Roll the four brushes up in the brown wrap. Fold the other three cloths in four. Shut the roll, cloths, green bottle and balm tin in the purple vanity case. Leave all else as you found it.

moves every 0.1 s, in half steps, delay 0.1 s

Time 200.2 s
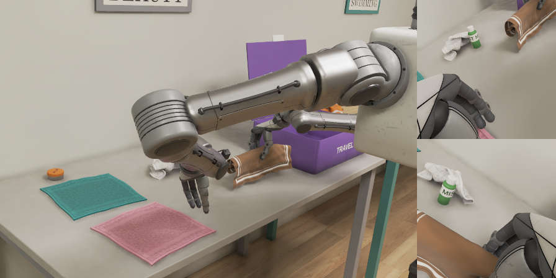C519 R556651647496600495430501571014t516536634i525567635m507565634r488567630e664608635 L505656555529596498528490404032t515474634i525425635m507425635r489425631e483568452

R533522481497500497500t502518494
R531522481496500494500t502518494
R528522480494500494500t502518494e515500499
R526522479492500493500t502518494
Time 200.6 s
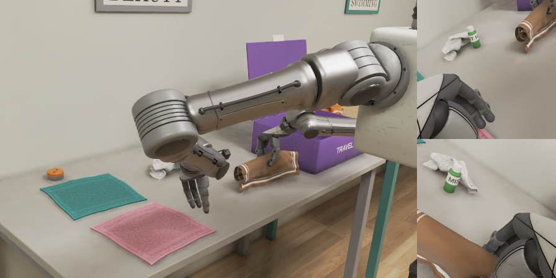C519 R562655643499600492430505571014t516536634i525567635m507565634r488567630e669610633 L505656555529596498528490404032t515474634i525425635m507425635r489425631e483568452

R523522480490500491500t502518494
R523520480491500489500t502518494
R521518480489500488500t502518494
R521516480487500487500t502518494
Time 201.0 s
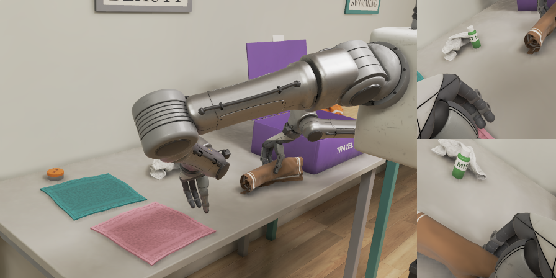C519 R567660638507599485431515571014t516536634i525567635m507565634r488567630e671610632 L505656555529596498528490404032t515474634i525425635m507425635r489425631e483568452

R521516482487500487500t502518494
R519514481487498487500t502518494
R519514481487498487500t502518494
R518514483487500487500t502519494
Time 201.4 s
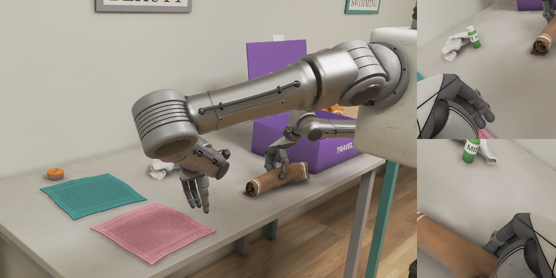C519 R571664634516596476432528568014t516536634i525566635m507565635r488567630e670610633 L505656555529596498528490404032t515474634i525425635m507425635r489425631e483568452

R518512485487500487500t502519494
R515510486489500488500t502519494
R512506489490500491500t502519494i499489497
R508504494494500494500t502519494
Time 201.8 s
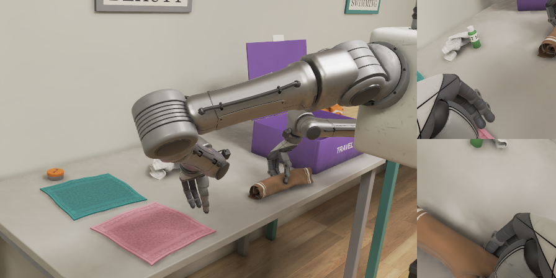C519 R574666631523592468435539565014t516536634i525566635m507565635r488568631e669609633 L505656555529596498528490404032t515474634i525425635m507425635r489425631e483568452

Rt502519494
Rt502519494m500495499
Rt502520493
Rt502520493
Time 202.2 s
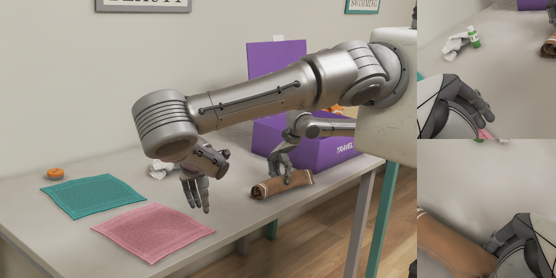C519 R574667631524591466436541565014t516535634i525565635m507565635r488568631e669609633 L505656555529596498528490404032t515474634i525425635m507425635r489425631e483568452

Rt502520493m499495498
Rt503530488i497484494m499492496r501497499
R503500499t504537483i497480492m499490495r501496499
Rt504532486i497483493m500491496
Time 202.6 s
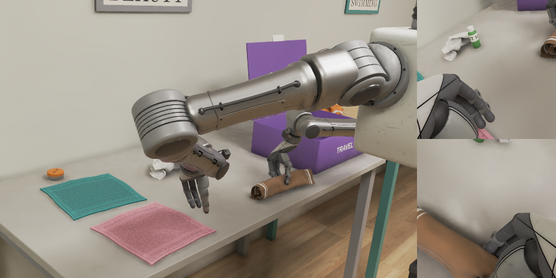C519 R575667631524591467436541565013t516535634i525564634m506564634r489567631e669609633 L505656555529596498528490404032t515474634i525425635m507425635r489425631e483568452

R503502499t503527489i498487495m500493497
Rt502524491i497488496m500494498r500498500
Rt501514496i499494499m499497500r499500500
R503502499t500501500i500502501m500503501r500503500
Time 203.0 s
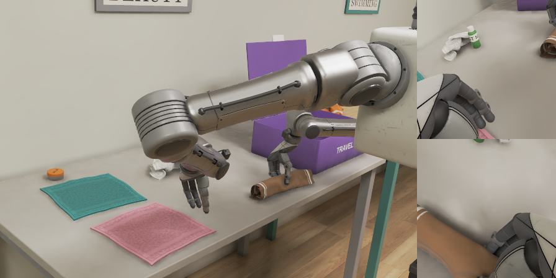C519 R574667631524591467436541565012t516536634i524564635m507564634r489566631e668609633 L505656555529596498528490404032t515474634i525425635m507425635r489425631e483568452

Rt499497501i501504501m500504501r500503500
Rt499496500i500505500m500505500r500503501
R500498500t499495500i500505500m500505500r500503501
R499498502502500501500t500498500i500502500m500502500r500502500
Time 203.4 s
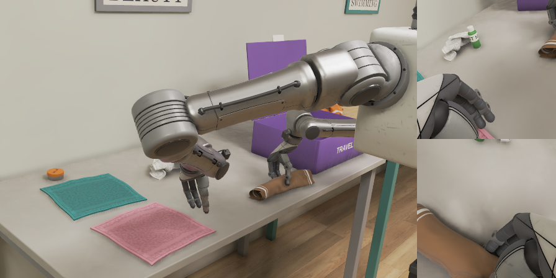C519 R574667631524591467436541565022t515532634i525570635m507570635r489570632e668609633 L505656555529596498528490404032t515474634i525425635m507425635r489425631e483568452

R499498502t500497500i500503500m500503500r500503500
R499498502r500503500
R499496502501500503500t499496500i500503500m500504500r500504500
R499496502t500498500m500502500r500502500
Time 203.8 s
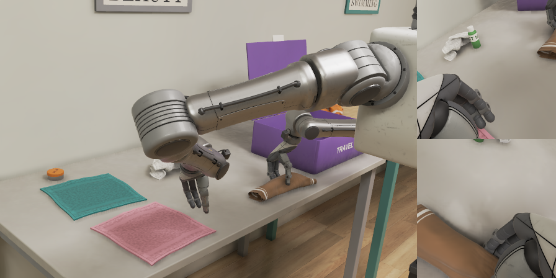C519 R574667631524592467435540565029t515529634i525573636m507573635r489573632e668609633 L505656555529596498528490404032t515474634i525425635m507425635r489425631e483568452

R499496502t499496500i500503500m500504500r500504500
R499498502502500501500t500498500i500502500m500502500r500502500
R499498502t499496500i500504500m500504500r500504500
R499498502501500503500t500498500i500502500m500502500r500502500
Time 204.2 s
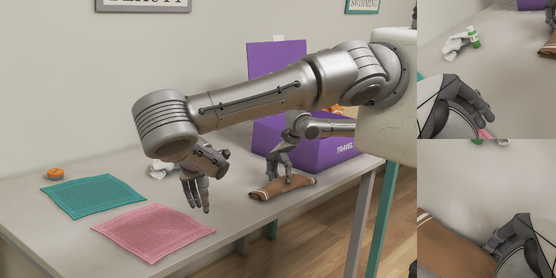C519 R573667632523592468435539565035t514525634i525577636m507576635r489577632e668609633 L505656555529596498528490404032t515474634i525425635m507425635r489425631e483568452

R499496504t499496500i500504500m500504500r500504500
R499496502t500498500i500501500m500502500r500502500
R499496502502500501500t499495500i500504500m500504500r500504500
R497498501t500498500i500501500m500502500r500502500
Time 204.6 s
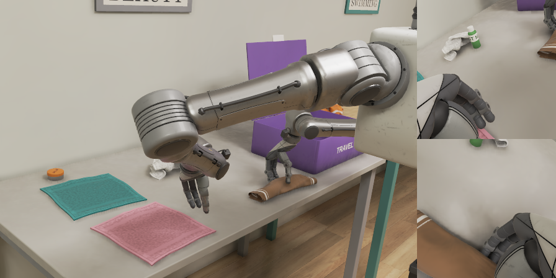C519 R573666633522593469435538566044t514521634i525581636m507581635r489582632e668609633 L505656555529596498528490404032t515474634i525425635m507425635r489425631e483568452

R497498501501500503500t499495500i500504500m500504500r500504500
R499498502501500503500t500499500i500501500m500501500r500501500
R501498504t499496500i500505500m500504500r500504500
R499498504501500503500t500499500i500502500m500502500r500502500
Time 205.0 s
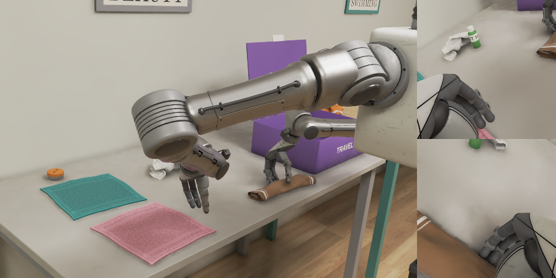C519 R572666633521593470434537566049t513518634i525583636m507584635r489584632e668609633 L505656555529596498528490404032t515474634i525425635m507425635r489425631e483568452

R497496503503500503500t499495500i500505500m500505500r500505500
Rt500498500i500501500m500501500r500501500
R499498502t499495500i500504500m500504500r500504500
R499498504503500503500t500498500i500501500m500501500r500502500
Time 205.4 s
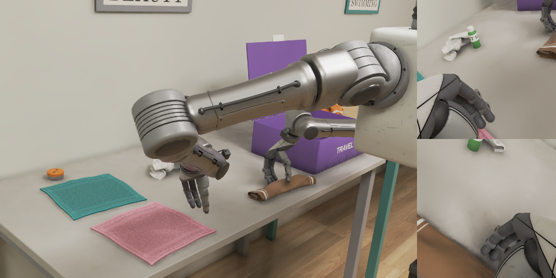C519 R571666634520594471434535567057t513514634i525587636m507587635r489588632e668609633 L505656555529596498528490404032t515474634i525425635m507425635r489425631e483568452

R497496503t499496499i500505499m500505500r500505500
R497492501503500503500t499494499i500507499m500507500r500507500
R497484503504500506500t499493500i500507500m500507500r500507500
R497476503506500506500t499495500
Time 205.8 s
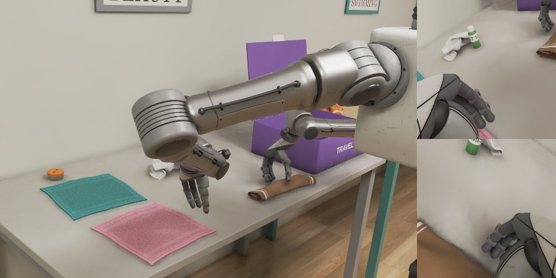C519 R570664635517595474433531567071t512508634i525595635m507595635r489595632e668609633 L505656555529596498528490404032t515474634i525425635m507425635r489425631e483568452

R496466501506500506500e501490509
R496460501508500507500e501488511
R496458501508500509500
R496462501506500506500
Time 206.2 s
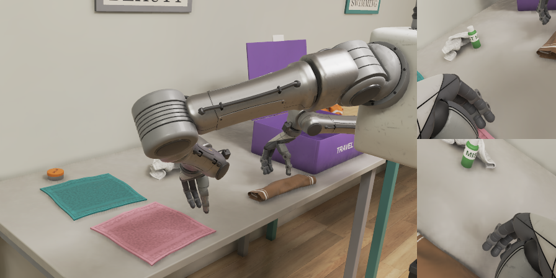C519 R569657635512597479432524569074t511506634i525596635m507596635r489597632e669608635 L505656555529596498528490404032t515474634i525425635m507425635r489425631e483568452

R496468501504500506500
R498478499503500503500
hold
hold
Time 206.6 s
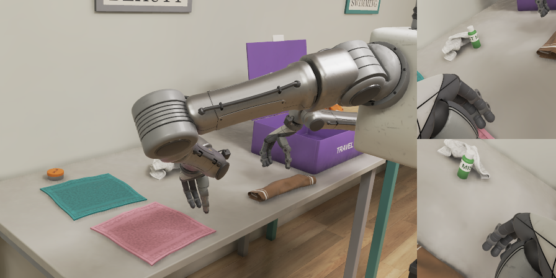C519 R568652636510598482431520570074t511506634i525596635m507596635r489597632e669607635 L505656555529596498528490404032t515474634i525425635m507425635r489425631e483568452

hold
B501503500
B502511500
B504522500
R496496494 B507533500
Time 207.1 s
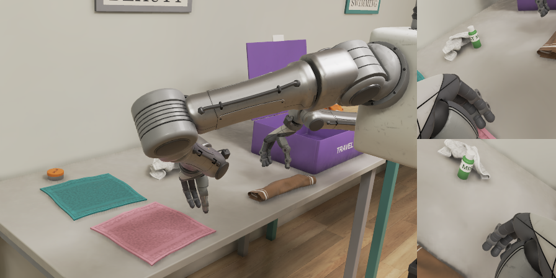C519 R566653635510598481431520570074t511506634i525596635m507596635r489597632e665607633 L503656554528596498528490404032t515474634i525425635m507425635r489425631e480568450

B510544500
B511553500
B512560500
B513564500
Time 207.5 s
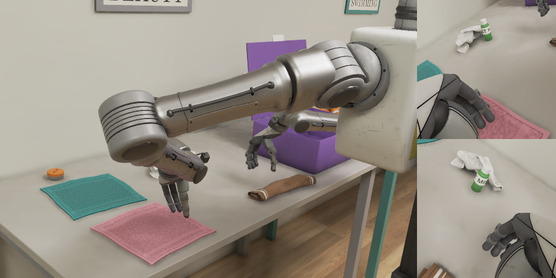C519 R548652623510598481431520570074t511506634i525596635m507596635r489597632e647607621 L486656542529596498528490404032t515474634i525425635m507425635r489425631e462568438

B514566500
B514565500
B513563500
B512558500
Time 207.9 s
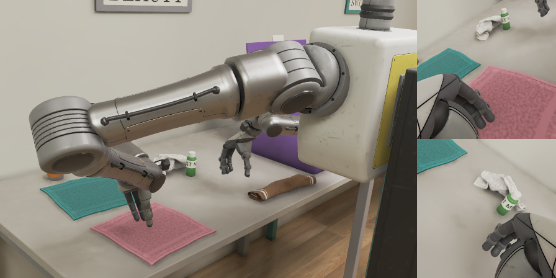C519 R525652608510598482431520570074t511506634i525596635m507596635r489597632e623607606 L462656527529596498528490404032t515474634i525425635m507425635r489425631e438568422

B510552500
R506498502 B509543501
B507533500
B504521500
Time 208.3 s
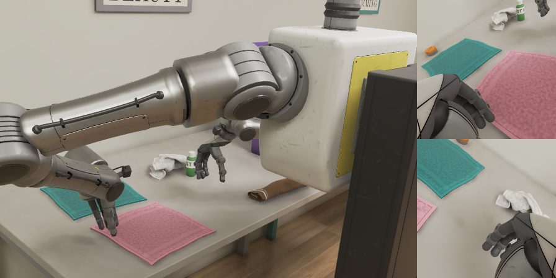C519 R507652596510598482431520570074t511506634i525596635m507596635r489597632e608607595 L444656515529596499528490404032t515474634i525425635m507425635r489425631e422568412

L507498504499502502500 B502509500
hold
hold
L501498498
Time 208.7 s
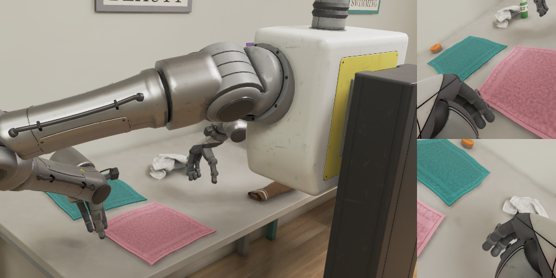C519 R504652594510598482431520570074t511506634i525596635m507596635r489597632e606607594 L442656513528596498527490404032t515474634i525425635m507425635r489425631e420568411

hold
hold
hold
hold
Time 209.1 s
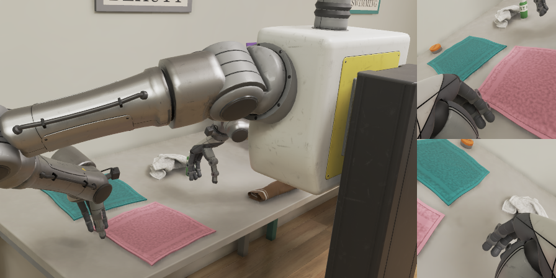C519 R504652594510598482431520570074t511506634i525596635m507596635r489597632e605607594 L441656513528596498527490404032t515474634i525425635m507425635r489425631e420568411

hold
R493498496501500503500t500501500i500499500m500499500r500499500 L501498509499496502500m500499500r500499500
R480498489t500503500i500498500m500498500 L499498516501490504500i500499500
R471500484503498503500t500504500m500499500r500497500 L497500522503486505500
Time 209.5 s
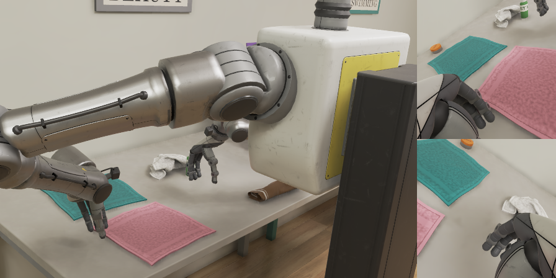C519 R503652594509598482431519570074t511506634i525596635m507596635r489596632e603608594 L441656514527596498529490405032t515474634i525425635m507425635r489424631e420570411

R466502483504498506500t501512500i499494500m500497500r500495500 L496500526502482507500t500501500r500499500
R463502479504498508500t500502500i500497500r500498500 L498498533502480507500
R460502481504498508500t500504500i500497500r500496500 L498498537502480507500t500501500i500499500m500499500
R458504480504498506500t501515498i500491499m500494499r500496500 L498500539501478509500
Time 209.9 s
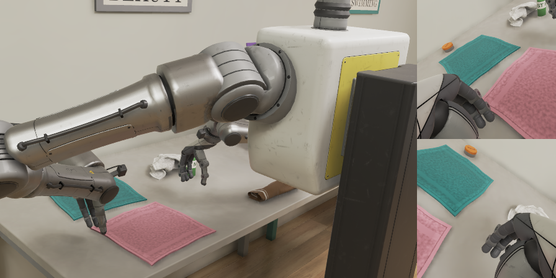C519 R493653590505599485429514569063t512513634i525591635m507592635r489592632e597611592 L440656522523597504543493410034t514474634i525424635m507424635r489423631e422578414

R455504477506496506500t500503500i500497500m500497500r500497500 L498500539501478509500t500501500r500499500
R455504477506496508500t500500501i500497500m500495500r500496500 L498498539501478509500
R457506478506498508500t499500500i500498500m500500501r500495500 L498500537501478509500m500499500
R459506478504498508500t501513498i500492499m500497500r500495500 L500500538501478509500
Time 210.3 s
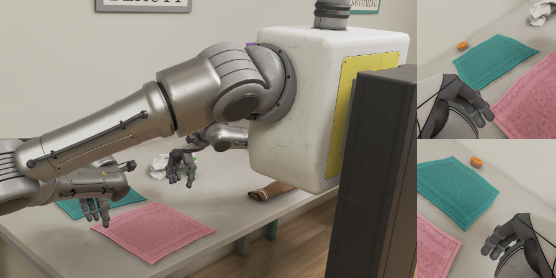C519 R485654586502599488427509568054t513517634i525586635m507588635r489588632e589614588 L439657529517598507556496417035t514475634i525424635m507424635r489423631e424587421

R463506479504498508500t500501500i500498500m500498500r500498500e468506489 L501500536499480508500
R466506483504498506500t500498501i500498501m500495500r500497500 L502502532499482508500
R470510484504498506500t499497501i500498501m500495500r500495500 L503502530499482508500
R473514485504498506500i500497500m500495500 L504508527499484508500e509524543
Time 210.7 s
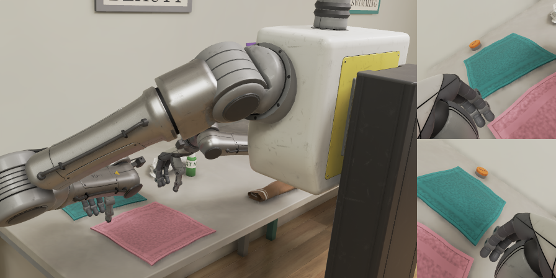C519 R476656583498600492426504567046t514521634i525582636m507584635r489583632e583615586 L438657537510599509568500426036t514475634i525424635m507423635r489422631e427594429

R475522486504498506500t500503500i500497500m500495500r500496500 L504514527498484506500
R475526486504498506500t500506499i500496499m500499500 L505522525498486506500
R477528486504498506500t501512498i500493499m500498500r500498500 L505526525498486506500
R483526488503498505500t500501500i500499500m500498500 L505524518498488506500
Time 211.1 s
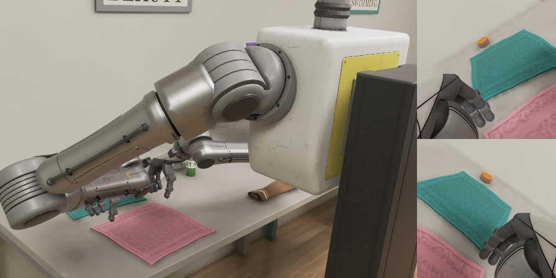C519 R470661580494600495425499566037t514526634i525577635m507580635r489579632e579618582 L438661543505599509575502434036t514475634i525424635m507423635r489422631e430600438

R488520492t500502500i500498500 L504518514499492504500
R497510497501500503500t499494501i500503501
R501502498 L502502501
Ri500502500
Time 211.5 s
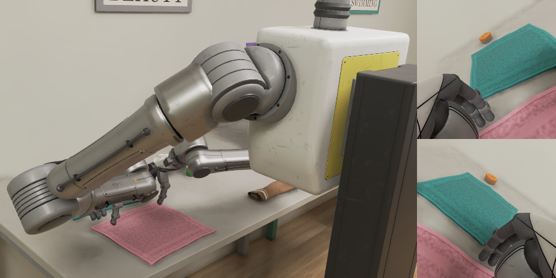C519 R468665579493600496424497565034t515527634i525576635m507577635r489578632e578620580 L439665545503600508579503438036t514475634i525424635m507423635r489422631e432602440

hold
R503500499
R503504499 L502502501
R502506501 L502506501
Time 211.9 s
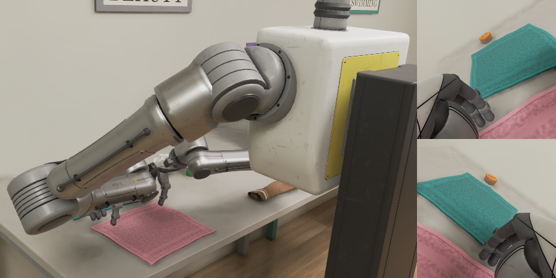C519 R468665578492600496424497565037t514524634i525577635m507577635r489578632e578620580 L439665545503600508579503438036t514475634i525424635m507423635r489422631e432602440

R502510501 L503510499
R503512499 L503512499
R501514498 L501514498
R501512498 L501514498
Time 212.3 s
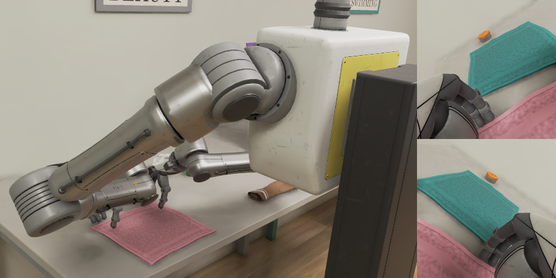C519 R468668579492600496424497565037t514524634i525577635m507577635r489578632e579621579 L439668545503600508579503438036t514475634i525424635m507423635r489422631e433604440

R503510499 L503512499
R502508501 L502508501
R502504501
hold
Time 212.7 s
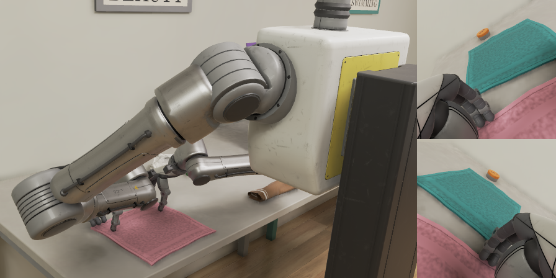C519 R468670579492600496424497565037t514524634i525577635m507577635r489578632e579621578 L439670545503600508579503438036t514475634i525424635m507423635r489422631e434605440

hold
R503502499t500501500i500499500m500499500r500499500 L503502499t500499500m500501500r500501500
Rt500505499i500498500r500496500 L503502497i500502500
R505500497t501514497i499493499m500497499r500495500 L506502496t500496499r500504500
R506500496t502523494i499488497m500494498 Lt501487497i499507498m500503499r500506500
R506500496t503531489i498483495m500490497r500497500 L506500496t502477493i499513496m499506498
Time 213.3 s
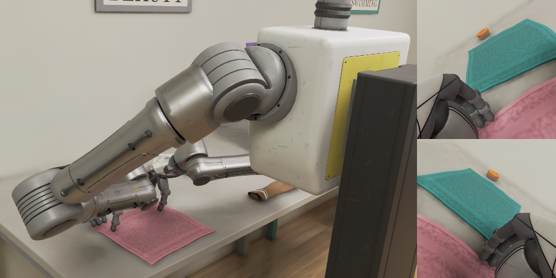C519 R468670578492600496424497565025t516533633i524572635m507575634r489574632e579621578 L439670545503600508579503438032t515473633i525425635m507424635r489425631e434605440

R506500496t502525490i499485496m500490498r500497500 L506500496t503468488i498518494m499509497
R508498496t500514495r500496500 L506500496t502473489i498516495m500509498r500502500
R508498496t499510497m500496500r500495500 L506498496t501482492i499512496m500508498r500503500
R506500496t499508498m499496500r500495500e498496506 L506498496t501483492i499513496m500506499r500504500
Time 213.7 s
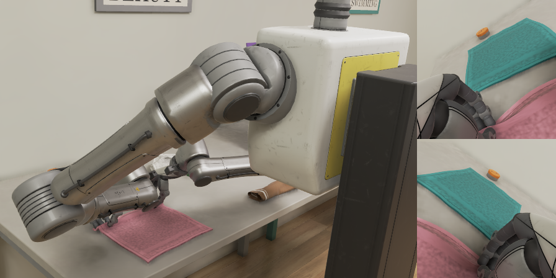C519 R469670578492600496424497565000t519550628i524565633m507566633r489569632e580622578 L440670544503600508579503438001t519452628i524436632m506433632r489430631e434605439

R506500496t499505499i499491498r500495500 L506498496t500484493m500505500r500504500
R506498496t499503499i499492498m500497500r500496500 L508498496t500485494i498514496r500504500
R506500496t499504499i499491498m500497500r500497500 Lt500485494m500504500r500504500
R505500497t499504499r500498500 L505500497t500486494m500505499r500504500
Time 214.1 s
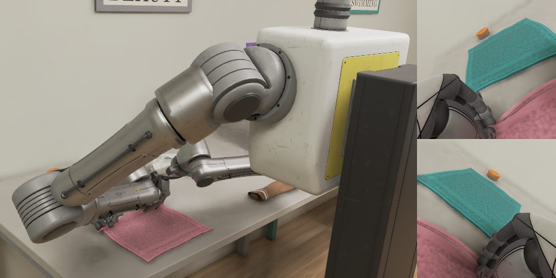C519 R470670577492600496424497565000t519550629i524565634m506564634r489563632e581621578 L441670543503600508579503438000t519451629i524436634m506436633r489435631e435606439

R505500497t499507498i499490497m500496499r500498500 L505500497t500486494i498515496r500503500
R505500497t500511496i499488496m500495499 L506500496t500486494r500503500
R505502497t500510496r500498500 Lt500486494e497496503
Rt500509496i499489496 Lt500487495i499513496m500504499r500502500
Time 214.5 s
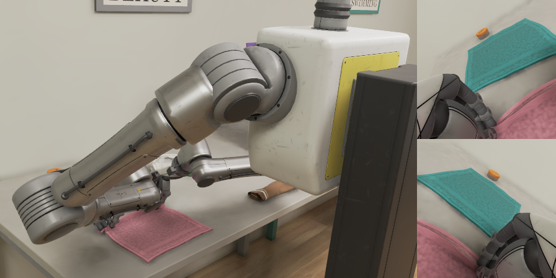C519 R470670576492600496424497565000t519549630i524564635m506563634r489561632e581622578 L441670543503600508579503438000t518452630i524437635m506438633r489439631e435605439

Rt500507498i499490497r500498500 Lt500490496i499511496r500502500
Rt499504499i499492498m500497499 Lt500493498i500509497m500503500
Rt500508497i499490497m500496498 Lt500493498i499510497
Rt500508497r500499500 L503500499t500493498r500501500
Rt500512495i499488496m500494498 Lt501487495i498513495m500505498
Rt501514494i498487495 Lt501487495r500501500
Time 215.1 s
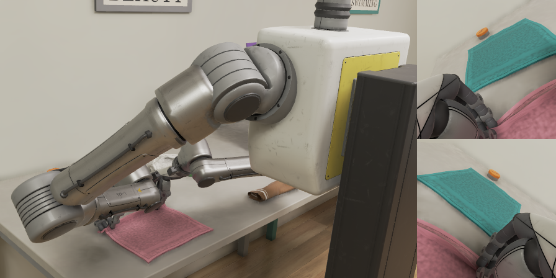C519 R470670576492600496424497565000t518548631i525562635m506562635r489559632e581622578 L441670543503600508579503438000t518453631i525438635m507438635r489442631e434605439

Rt502524488i497482492m500491496 Lt502477488i497519492m499508496
R504500499t503528485i497480491m499490496r500499500 Lt503471484i497522490m499510495
Rt503528484i497479490m499489495 Lt503471484
Rt503528484r500498500 Lt503471484i496522490r500501500
R502502501t502525485i494486493m500488494 Lt503472484m500510495
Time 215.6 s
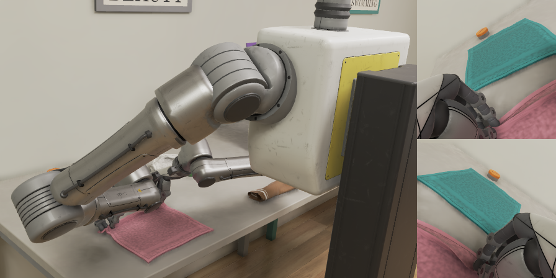C519 R470670576492600496424497565000t520555629i530554632m506561635r489558632e581622578 L442670543503600508579503438000t519451631i529439635m506439634r489442631e434605439

Rt502522487i492488494m500488495r500498500 Lt503472484r500502500
Rt502522487i492487494 Lt503472484i494523490m500511496
Rt502522487i492485493 Lt503472484
Rt502522487i493481491 Lt503472484
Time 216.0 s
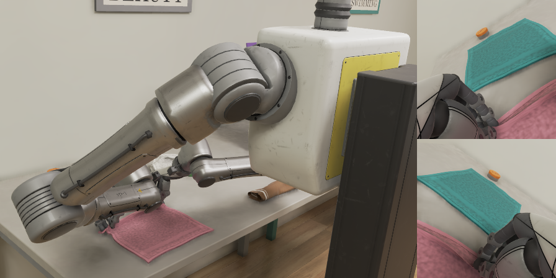C519 R470670576492600496424497565000t520556629i526559635m506561635r489556632e581622578 L442670543503600508579503438000t519450631i528439636m506439634r489444631e434605439

Rt502522487m500488494r500499500 Lt503471484m500511495
Rt502523486i496477489 Lt503471484r500501500
Rt502523486i492482491m499487494 Lt503471484
Rt502523486i492483492r500499499 Lt503471484m499512495
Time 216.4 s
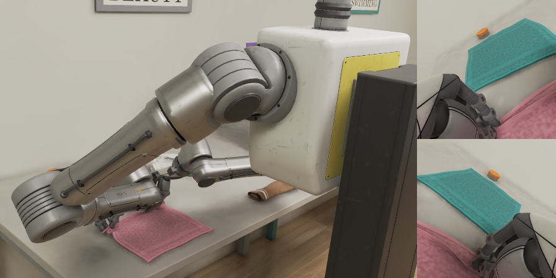C519 R470670576492600496424497565000t520556629i528558634m507560635r489555632e581622578 L442670543503600508579503438000t519450631i529440636m507439635r489445631e434605439

Rt502523487i493481491 Lt503471484
Rt502523486i497475489 Lt503470483
Rt502524486i500474488 Lt503470483i492523489
Rt502524486 Lt503470483
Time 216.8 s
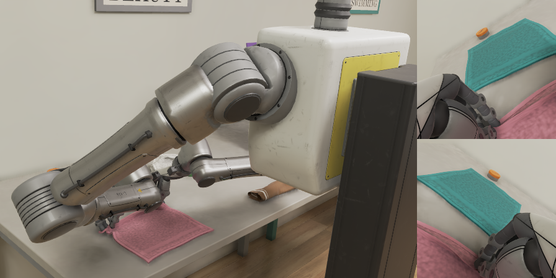C519 R470670576492600496424497565000t520556629i526560636m506559635r489554631e581622578 L442670543503600508579503438000t519450631i528439636m506439635r489445631e434605439

R502496501t502524486 L501494498t503471483
R504490501t502524485 L501488496t503471483i495525488
R504482501t502524485 L503480497t503471483r500501500
R505474497t502524485 L505472497t503471483i496526488
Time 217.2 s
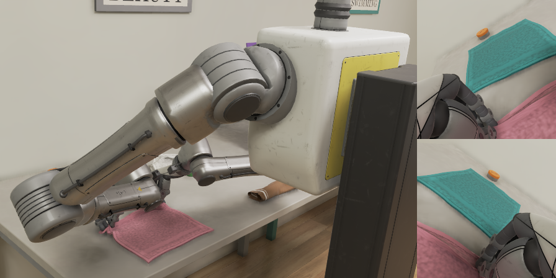C519 R471668576492600496424497565000t520556629i524562636m506558635r489554631e581621579 L442668542503600508579503438000t519450631i525438636m505440635r489445631e434605438

R503474497t502524485 L504472499t503471483
R503478497t502524485 L503478499t503471483
R503486499t502524485 L501486498t503471483
Rt502524485 Lt503471483
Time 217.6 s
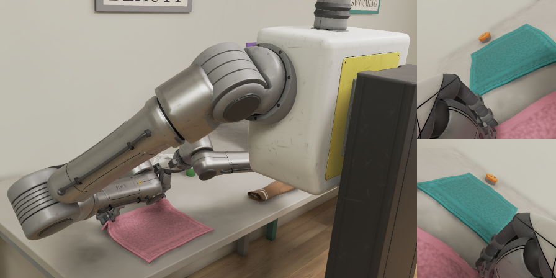C519 R471664576492600496424497565000t520556629i524562636m506557635r489554631e581621580 L442663542503600508579503438000t519450631i525437636m505440635r489446631e433603438

Rt502524485 Lt503471483
Rt502524486 Lt503471483
Rt502523486 Lt503471483
Rt502523486m500498499r500499500 Lt503471483
